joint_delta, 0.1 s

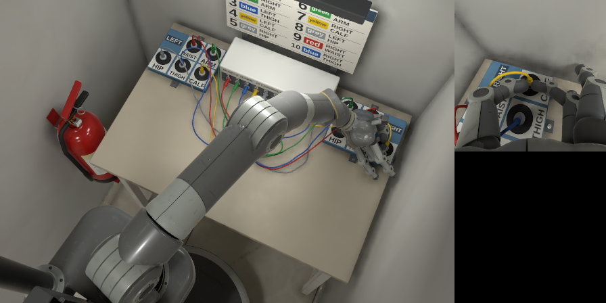R joints 12 76 -3 67 110 -41 49, 770 -348 56, 27 -69 -67, -94 -34 -3, 3, tips 0 -15 159, 30 95 176, 0 12 161, -30 95 176. Torso joints 946. Base. Camera 61 -271 1470, 29 21 -93, 52 -85 -3

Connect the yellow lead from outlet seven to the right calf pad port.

R500502501498501500498497t500512492i500508496m500482488r500508496 B500500500
